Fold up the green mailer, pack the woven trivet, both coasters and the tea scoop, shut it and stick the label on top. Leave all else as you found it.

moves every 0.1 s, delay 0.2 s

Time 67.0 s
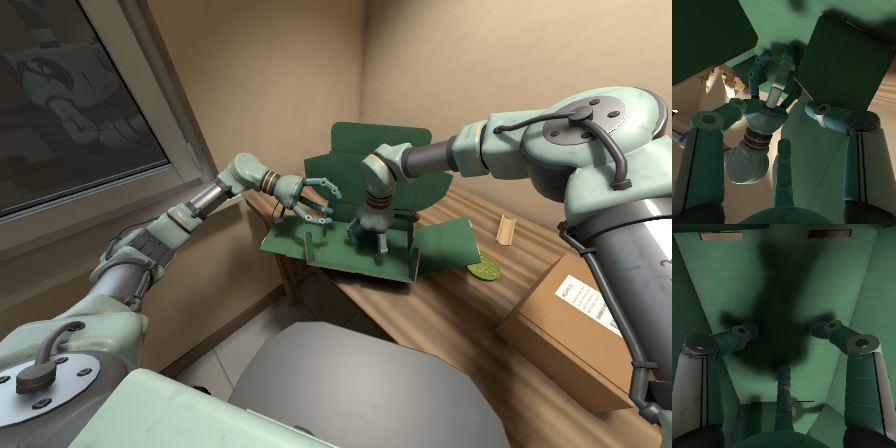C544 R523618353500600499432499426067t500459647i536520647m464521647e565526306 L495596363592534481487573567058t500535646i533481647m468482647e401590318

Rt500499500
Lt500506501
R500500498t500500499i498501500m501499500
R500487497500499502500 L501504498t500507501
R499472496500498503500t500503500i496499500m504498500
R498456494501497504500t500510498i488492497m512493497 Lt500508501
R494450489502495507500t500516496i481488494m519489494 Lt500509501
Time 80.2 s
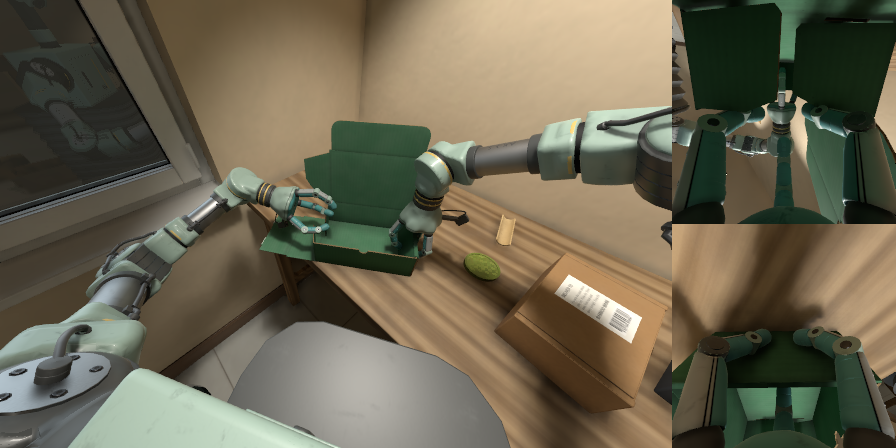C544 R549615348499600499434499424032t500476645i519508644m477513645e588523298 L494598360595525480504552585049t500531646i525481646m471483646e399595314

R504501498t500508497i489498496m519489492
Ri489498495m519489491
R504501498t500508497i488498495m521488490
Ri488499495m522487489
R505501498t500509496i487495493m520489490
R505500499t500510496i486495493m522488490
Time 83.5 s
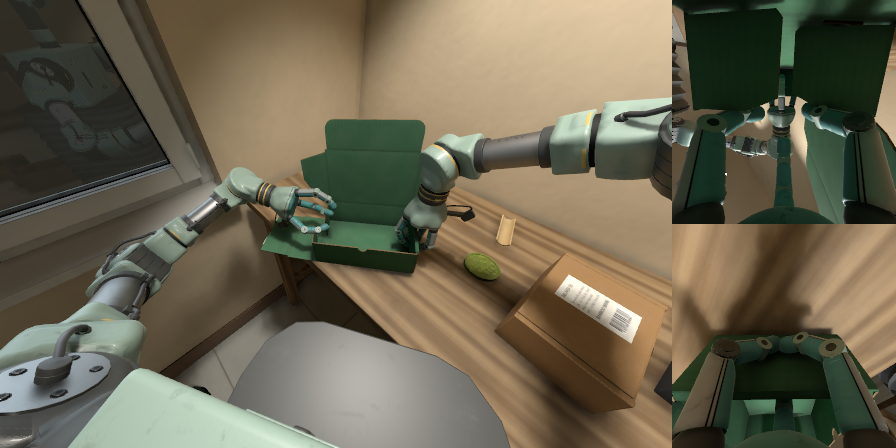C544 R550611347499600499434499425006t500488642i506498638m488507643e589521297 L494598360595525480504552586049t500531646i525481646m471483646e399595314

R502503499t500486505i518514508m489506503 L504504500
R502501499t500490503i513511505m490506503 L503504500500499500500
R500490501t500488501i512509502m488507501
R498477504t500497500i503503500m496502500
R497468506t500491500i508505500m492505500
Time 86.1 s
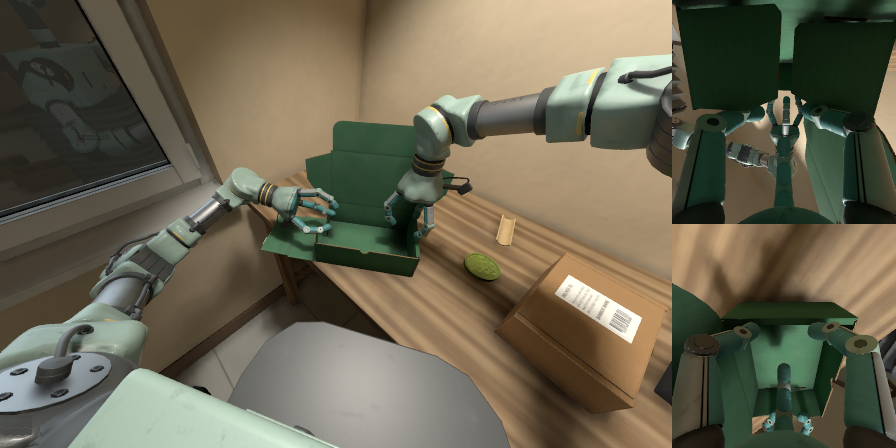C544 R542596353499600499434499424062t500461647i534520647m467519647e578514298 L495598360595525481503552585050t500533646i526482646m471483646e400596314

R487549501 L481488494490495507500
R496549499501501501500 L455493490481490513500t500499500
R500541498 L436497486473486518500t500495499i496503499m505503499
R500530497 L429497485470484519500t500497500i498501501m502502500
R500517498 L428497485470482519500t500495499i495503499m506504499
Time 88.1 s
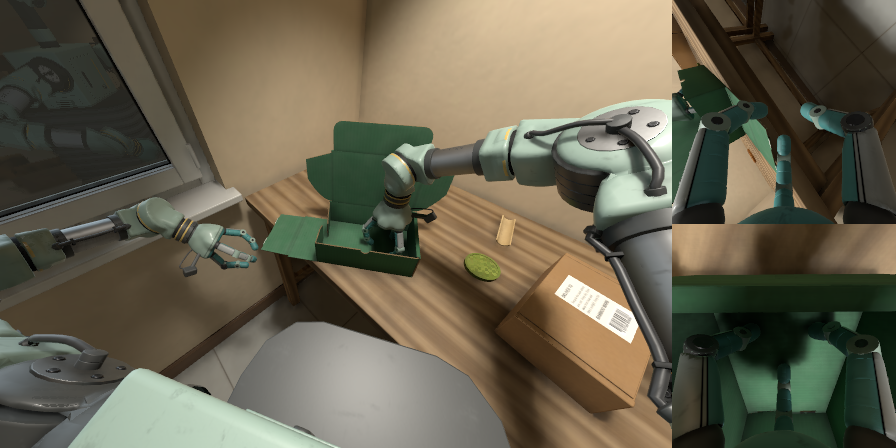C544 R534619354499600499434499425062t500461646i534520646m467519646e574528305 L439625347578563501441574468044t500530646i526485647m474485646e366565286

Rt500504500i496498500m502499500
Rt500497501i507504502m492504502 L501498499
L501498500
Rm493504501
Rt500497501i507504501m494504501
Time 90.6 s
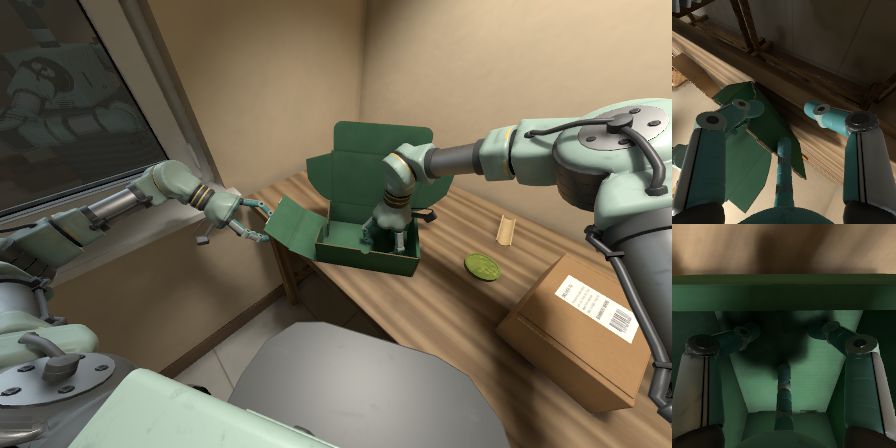C544 R534619354499600500434499425063t500461647i534519647m466520647e574528305 L452607357575565495438574527057t500536646i531482647m468482647e375572299

Rt500497500 L524478507526528501500m494495500
L527479505524526501500t500505500i505497499m493495499
Ri502504501 L529480503522525501500
Rm501499500 L533483501518521502500t500505500i505497500m494496499
L536486499514517502500
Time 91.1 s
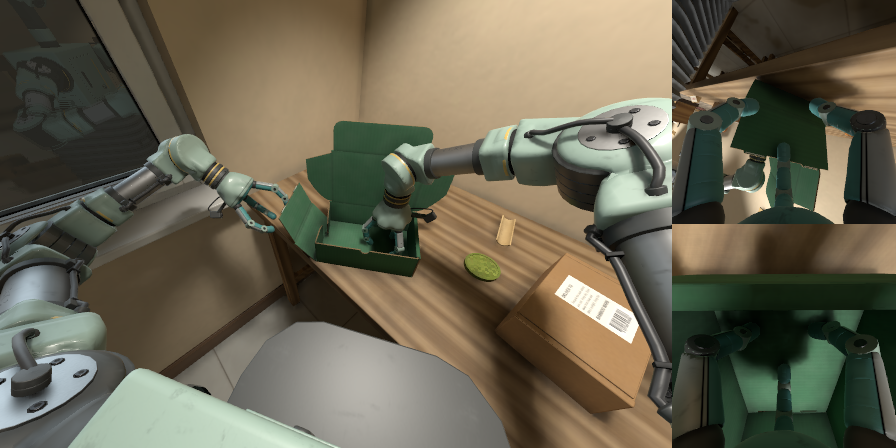C544 R534619354499600500434499425064t500460647i534519647m466520647e574528305 L461598361572569491459552575072t500542646i536479647m460476646e383572310

Rt500499501 L539489498510513502500t500505500i505498500m494496500
L540491497508511502500
L537494496506508503500t500505500i505498500m494496501
Rt500499500i501504501 L533500495504505504500t500504500i503498500
L528505494502502505500t500506500i505497500m493496500
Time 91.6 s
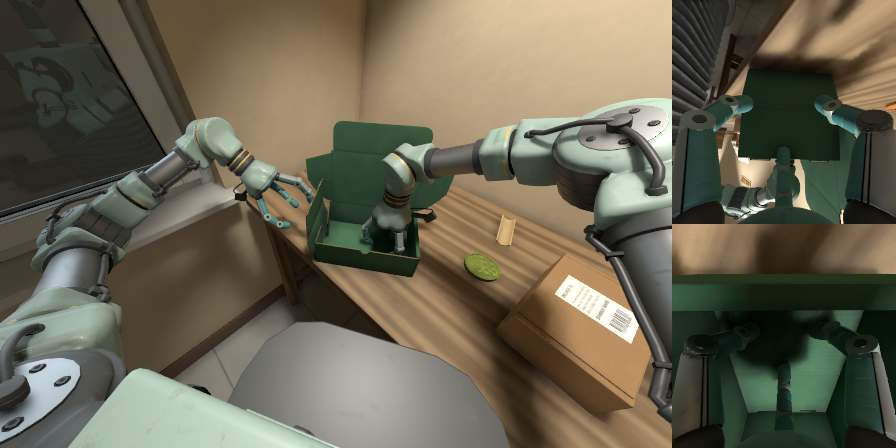C544 R534619354499600500434499425063t500461647i534520647m466520647e574528305 L477593361567573488478535591084t500548646i542476646m454473646e393572320

Rm501499499 L525508494502500506500t500504500
L524511494502500508500t500505500i505497500m493496500
L523516495502500511500m493497500
L521520495503500516500t500503500i503498500m494497500
Rm499500501 L517523496504500522500
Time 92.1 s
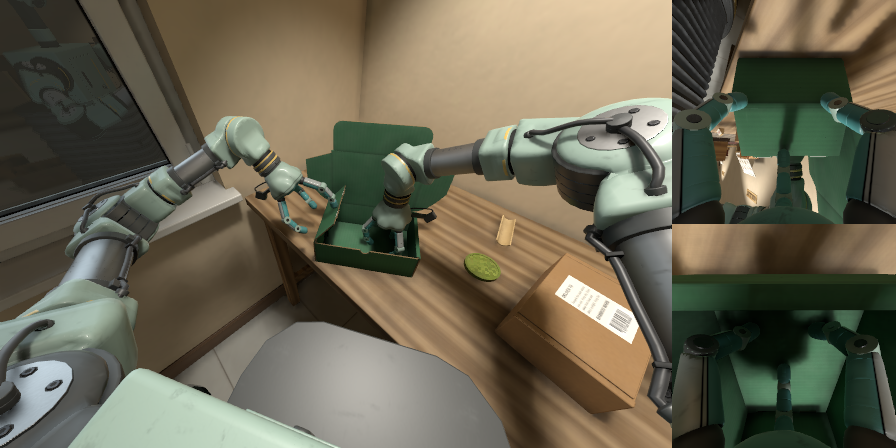C544 R534619354499600499434499425062t500460647i534520647m467519646e574528305 L488596359560579489478530593098t500556646i548472647m449470646e402572325

Rt500500501 L511519497505500522500m498500500
Rt500500501i501504501 L506511498503500515500m500501500
L502504499m502502500
Rt500499500 Lm503502501
Ri500503501 Lm504502501
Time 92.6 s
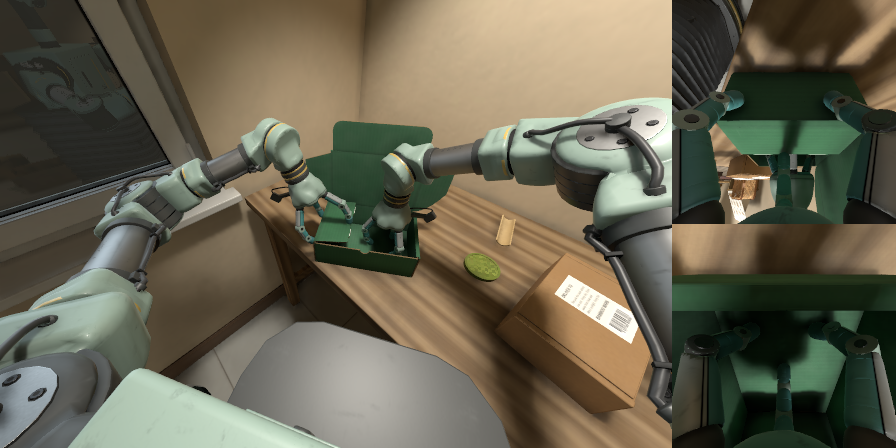C544 R533619354499600500434499425062t500461647i534520647m466519647e573528305 L492604358538592493471519594104t500558647i550471647m444468646e410568331

Rt500500499m500501500 Lm505503501
Rm500501500 Lm506503501
Ri500503501 Lm506504500
R501504498500500500500 Li497501500m503502500
Lt500494500i491505500m508505500
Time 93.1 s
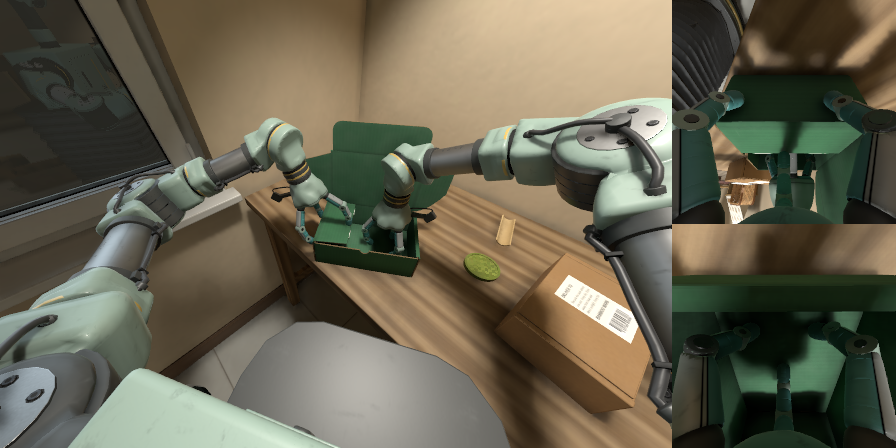C544 R533619354499600499434499425062t500461646i534520647m466519647e573528305 L492605358537593493471519594102t500558646i550471646m447469647e410568331

Lt500489500i485508500m513508500
L501501499501500503500t500483499i478513498m522512499
L501504499502500507500t500483498i478512496m523513497
L503507499503500511500t500487498i483508496m519511496
Ri500502501 L505509499503500513500t500492499i489503498m511506498
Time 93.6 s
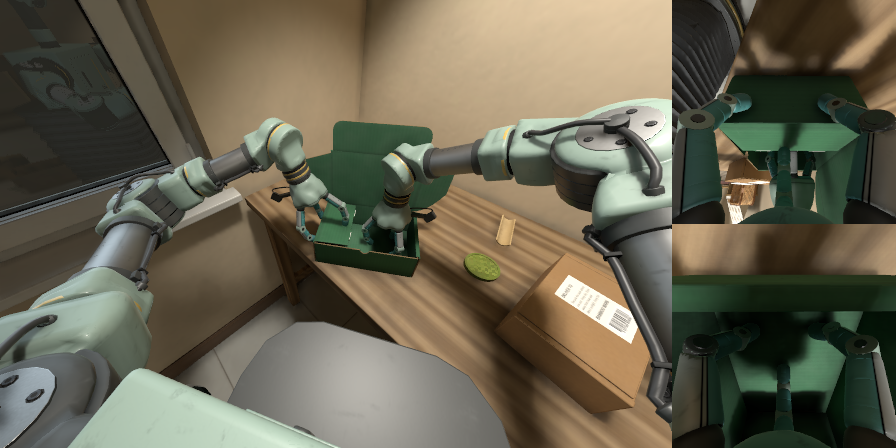C544 R534619354499600499434499425062t500461646i534520647m466519646e573528305 L492605358536593493471518594074t500546646i539480646m460477647e411567332

Rm500502501 L505510498503500513500t500493499i490502499m504503499
L505511498502500511500t500500501i499497501m496498501
L504511498502500510500t500506501i506493502m490495502
Rm500502500 L504510498501500508500t500509501i511490502m488493502
L502508499501501506500t500506501i507491502m493496502
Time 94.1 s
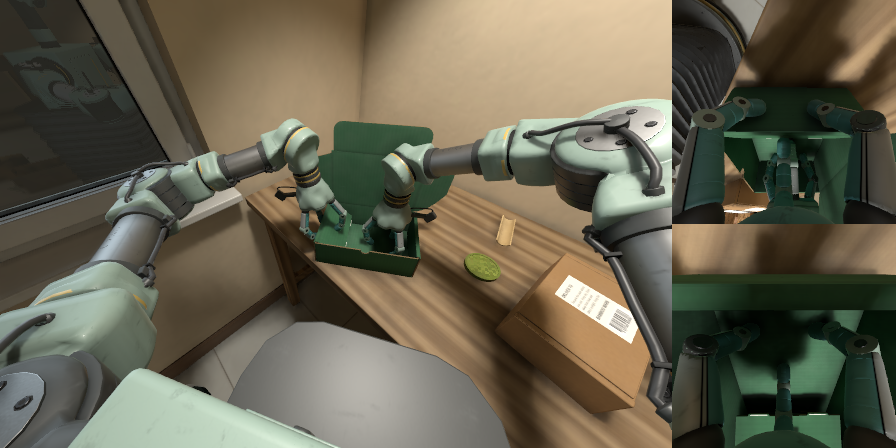C544 R534619354499600499434499425062t500461646i534520647m466519647e574529305 L492608359519598497468509594056t500539645i531486645m469482645e418564335

Rm500502500 L501506499501501505500i504493501m497498501
Rt500500501 L500505499501500505500t500496500i493502499m506503500
Ri500501501 L500505499501500506500t500493499i489506498m510506499
L499506499501500506500
L499505499501500505500t500495499m509505499
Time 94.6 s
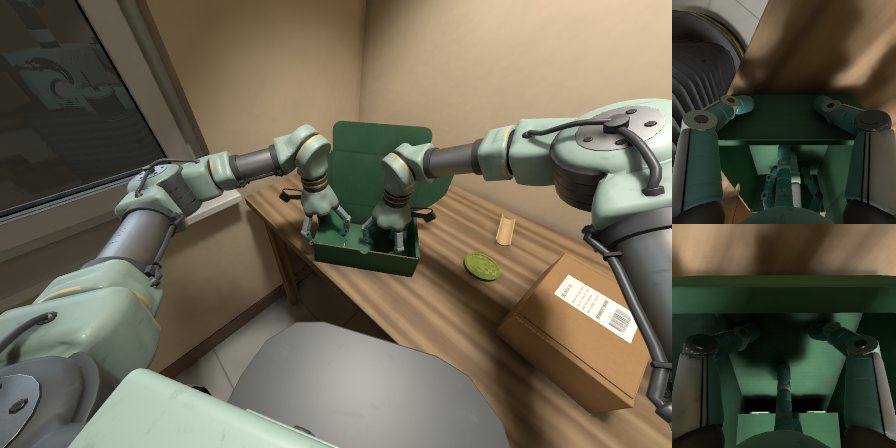C544 R533619354499600499434499425063t500461646i534520647m466520646e573528305 L492612358511599498468505595074t500544646i538478647m460477646e420562336

L499505499501500504500t500495500i493502500m508504499
L500504500501500504500t500495500m508504499
L500504500t500495500i494502499m508504499
Ri500500501 L500503500501500503500t500496500i493503499m507504499
Rm501500501 L499503499501500503500t500496499m507503499
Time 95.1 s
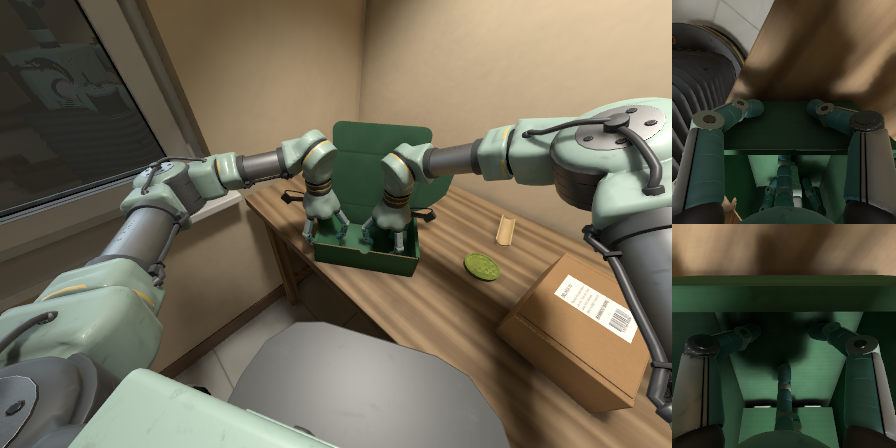C544 R533619354500600499434499425062t500461647i534520647m466520646e573528305 L491614358504600499468502595056t500537646i530484646m467482646e423562337

L499503499501500503500t500495499i493503499m507503499
L499503500t500495499i493503499m507504499
L499502500t500495500i493503499m507504499
L499501500500500501500t500494499i492503498m508504498
L498500500t500493499i491503498m509505498
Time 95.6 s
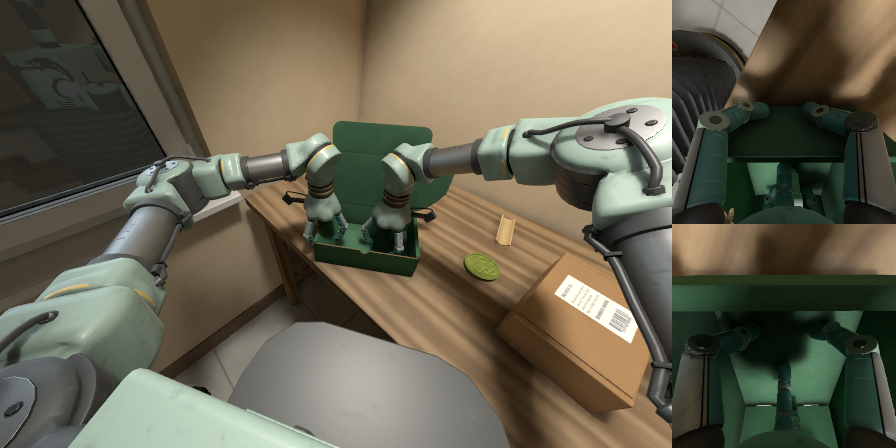C544 R533619354499600499434499425062t500461647i534520647m467520647e573528305 L490616359501600500468500595043t500531645i525487645m473485645e423562337

Lt500493498i490504497m510505497
L499500499t500493499i490504497m511506497
Rm500499500 L498500499t500493498i490504496m514508495
Ri500499500 Lt500493498i490503496m516509494
Ri500499500 L498500500t500492497i489503496m517510493
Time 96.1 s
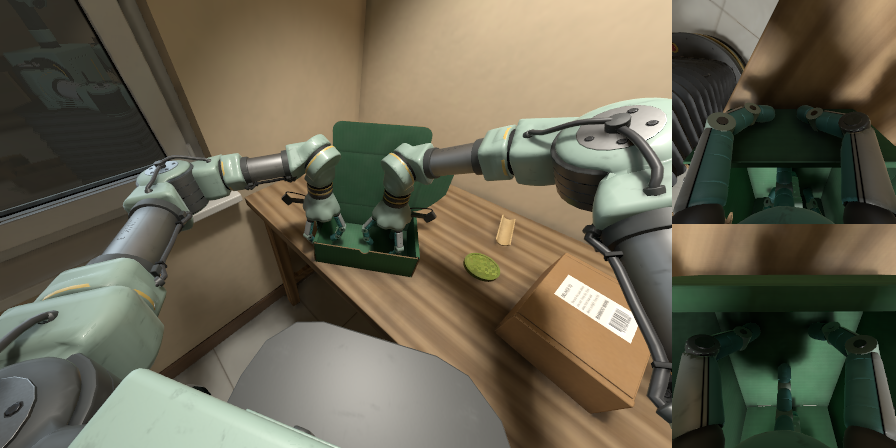C544 R533619354499600499434499425062t500461647i534520647m467520647e573528305 L490616359500600500468500595032t500524644i519492644m476486645e423562337

Ri500499500 L498500500i489502496m518510492
Rt500501500i500499500 L498500500t500493497i489502496m519511492
Ri500499500 L497501500t500493497i488501496m521512491
Rt500501499i500499500 Lt500492497i488501495m522513490
Ri500499500 L497501500t500492497i487501495m523514489
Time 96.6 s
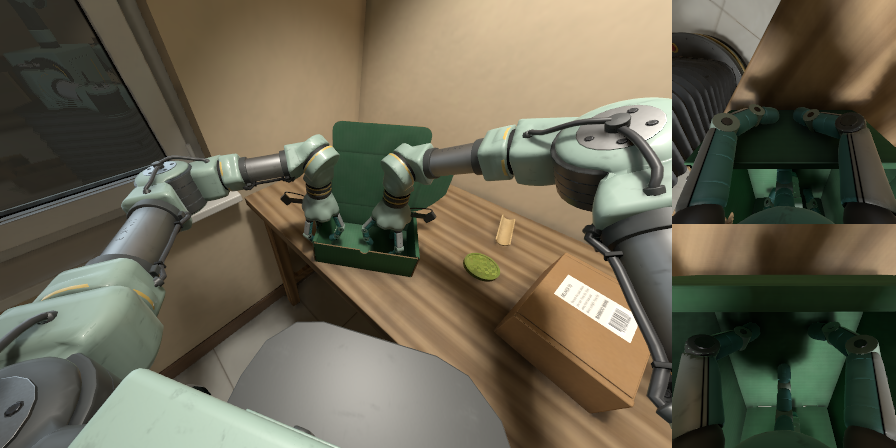C544 R533619354499600500434499425062t500461647i534520646m466520647e573528305 L489616359500600500468500595027t500520643i515494643m476487645e422562337

L497501500i486501494m525514487
L497499500t500492496i486502493m526515486
Rt500500501i500500501 L497498500t500491495i485507491m525513488
L497496500t500490495m526514487
Rt500499501 L498494500i485506491m527514486
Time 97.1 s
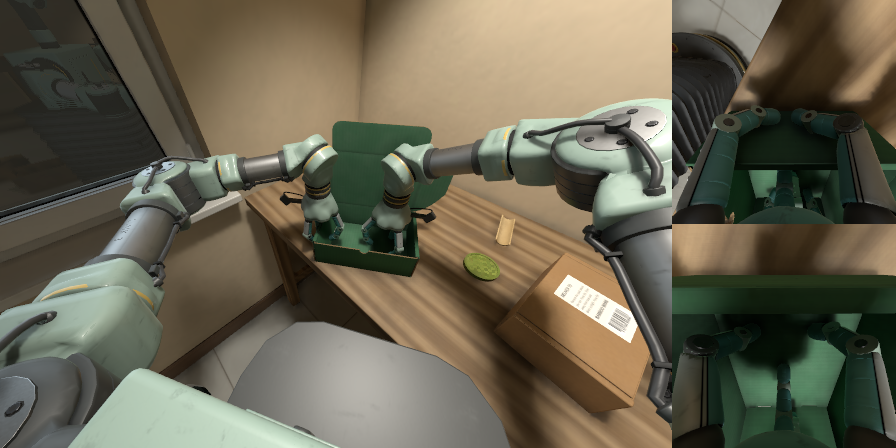C544 R533619354499600499434499425062t500462646i533519646m466519647e573528305 L488616359500600500468500595023t500517643i513495642m476487645e422562337

L499493500t500491495i488501493m529515484
L499493500t500488494i486502493m531517482
Lt500488495i486502494m530517482
L500495499i485503493
Rt500498500 Lt500490496i485504492m521512487
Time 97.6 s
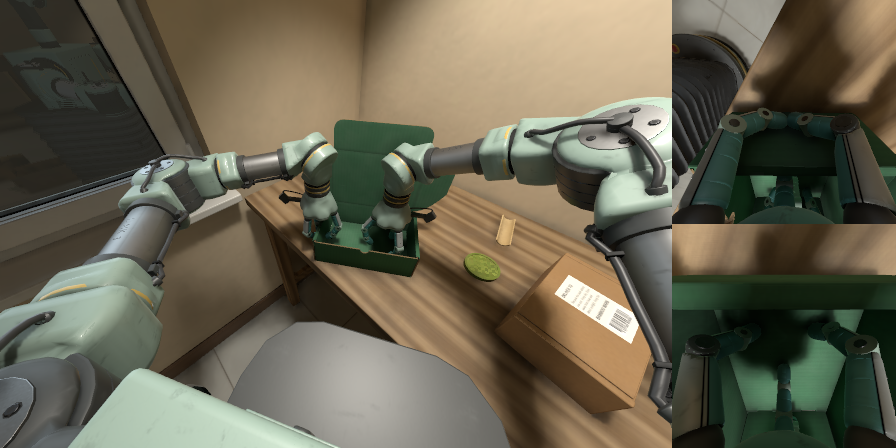C544 R533618354499600500434499425062t500462647i534520647m466519646e574528305 L488615359500600500468500595005t500510640i506500639m487493642e422561337

Lt500488495i484505491m522513486
Lt500488494i483505490
Lt500487493m524514484
Lt500486492i482506488m525515483
Rm500500501
hold
L501496499
hold
Rt500499501
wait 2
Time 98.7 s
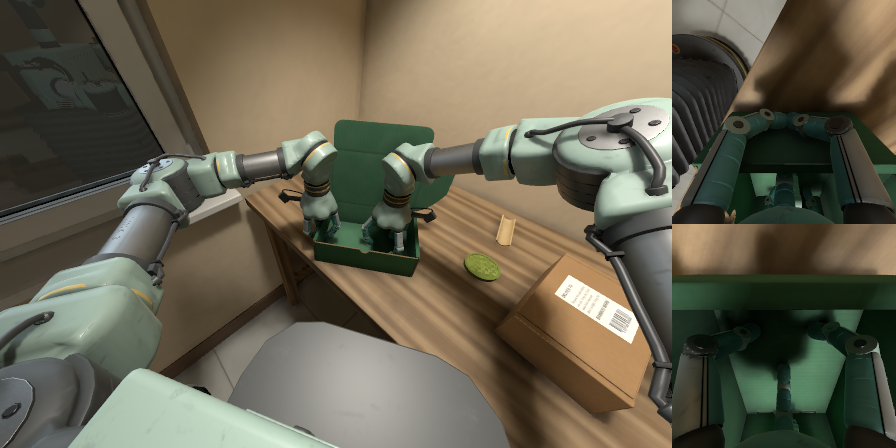C544 R533618354498600500434499425062t500461647i534519647m466519646e574528305 L488614359500600500468500595004t500509642i506500641m487494645e422560337

Rm500500501 Lt500492496i490504494m515509491
Lt500499500i499500500m502501500
L502498499t500501500i501499500m499499500
Lt500502500i502499500m498499500
Lt500503499i503498499m498499499
L502497499t500498499i498500499m502501499
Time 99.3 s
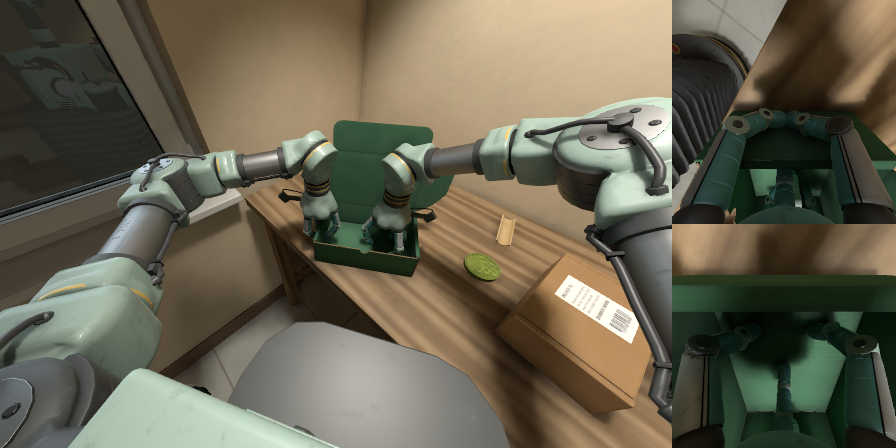C544 R533619354499600500434499425062t500461647i534520647m467519647e574528305 L488614359500600500468500595009t500512643i508499642m484492646e422560337

Rt500499500 L504488500t500507501i508493502m495497500
R501501498 L505476502t500509502i510491503m496497501
R502485497 L506467503t500521502i521484504m488492501
R503465497t500499500i501500500 L506464503t500528501i526480502m485491501
R503447497 L505464503t500520501i518487502m487492501
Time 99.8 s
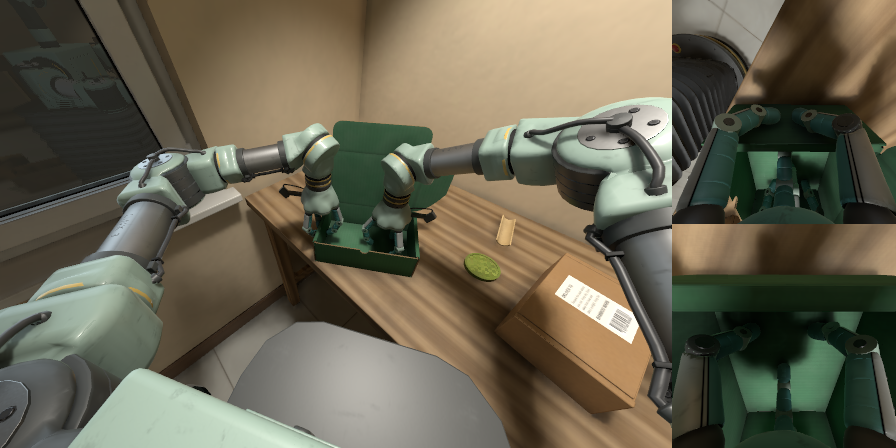C544 R533618354499600499434499425062t500461647i534519647m466519647e574528304 L489608360500600500468500595030t500524645i519491644m479489646e423556337

R505441495t500501500i500500499 L505466502t500507501i507495501m492495500
R516448493 L510476500t500497501i499501501
R528458492m500500499 L517489499
R532476493 L516502499
R526491494 L510510499
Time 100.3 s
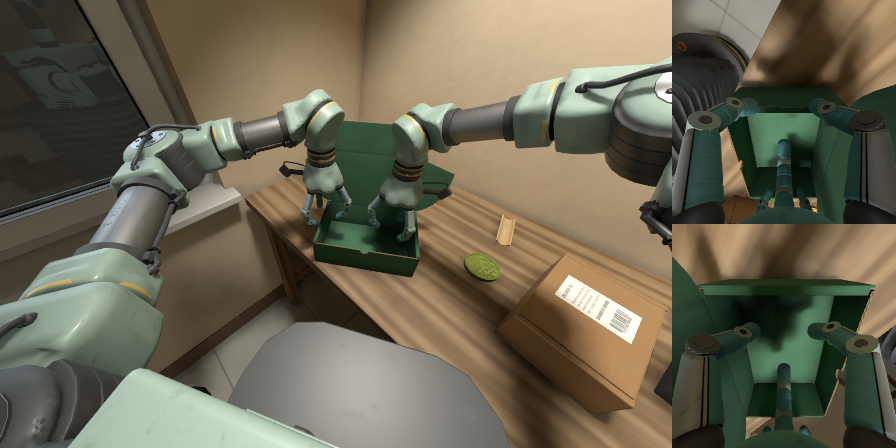C544 R538597352499600500434499425062t500461647i534519646m466519647e578514298 L493596361500600500468500595062t500539647i534479647m467481646e428548338

R515500496i500500501 L503513499i500501500
L500513499
L499509499
hold
hold
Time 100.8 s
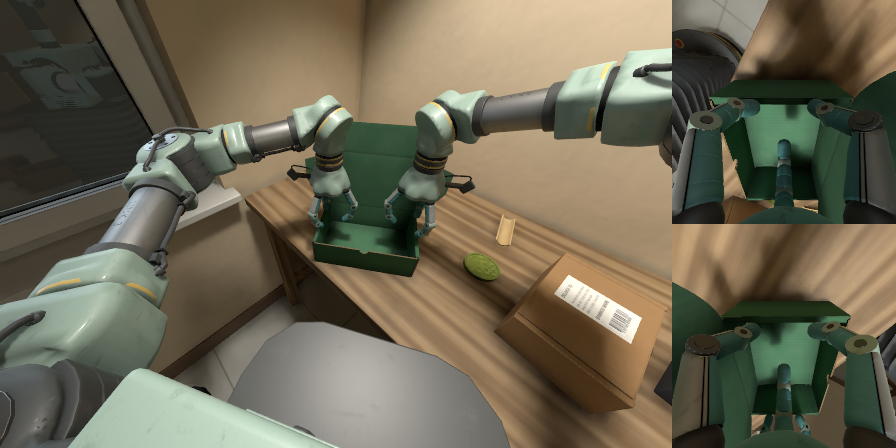C544 R545595351499600499434499425062t500461647i534519647m466519646e582513296 L495599361500600500468500595061t500539647i533480646m467481646e429550339

hold
R500499500
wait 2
R518496491500502500500t500492500i507504500m493504501 L489492498500501499500t500510500i509496501m492495500
R537493482500503500500t500484500i514508500m486508501 L477478497t500522500i519491501m485491500
R552491474500504500500t500476500i520512500m480512500 L459474498500502499500t500527499i526487500m483490500
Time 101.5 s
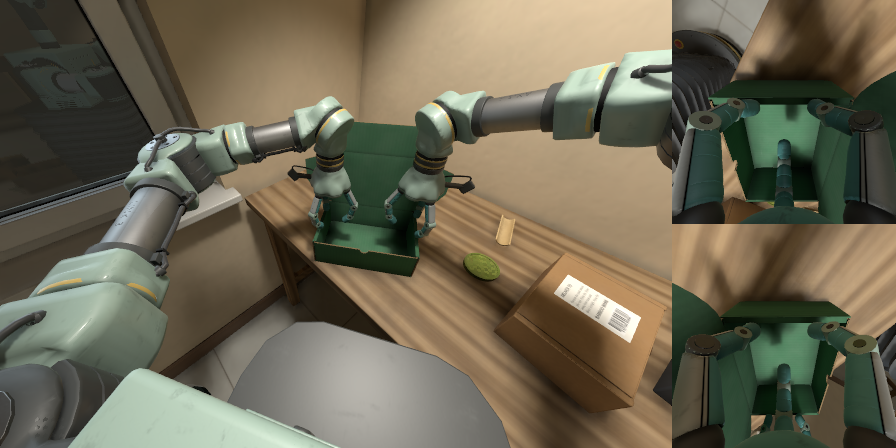C544 R545595351499600499434499425062t500461647i534519647m466519646e583513296 L495599361499600500468499595061t500539646i533480646m466481646e429550339

R555490470500504500500t500475499i523514499m477514499e547496471 L447479497500503499500t500514500i514492500
R555490470500504500500t500473499i524514499m476514499e546499469 L438489499500503500500t500503500i504497499
R552491473500504500500t500482500i518510499m482510499 L435494501500503500500i497501500
R536494482i511506499m489506499 L435495502500503500500t500498500
R518497490t500495500 L438495502500503500500
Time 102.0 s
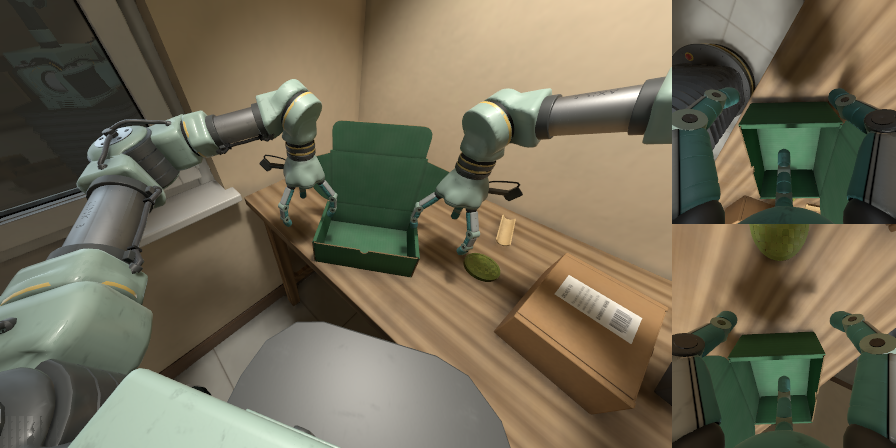C544 R566591341499600500430499429132t500426647i564537647m436537647e603509282 L475592361500600500471500596105t500562647i554469647m449471647e409545332

Rt500496499 L457496501
Rt500498499 L477497500
L494499499500501501500
Rt500501500
hold
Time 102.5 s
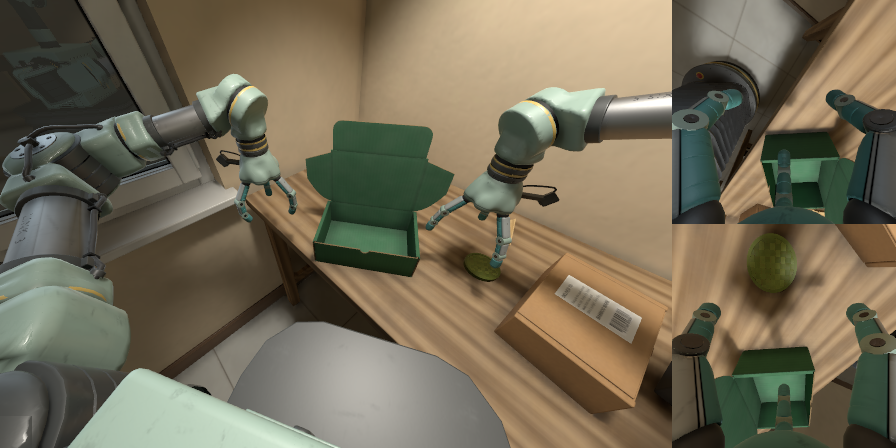C544 R573590337499600499429499430142t500417646i571541646m429541646e607509279 L456591362501600500474500597103t500560646i552470647m449471647e397544324

B500499501
B499493511
B498483527
B497475538
L504496497 B497475536
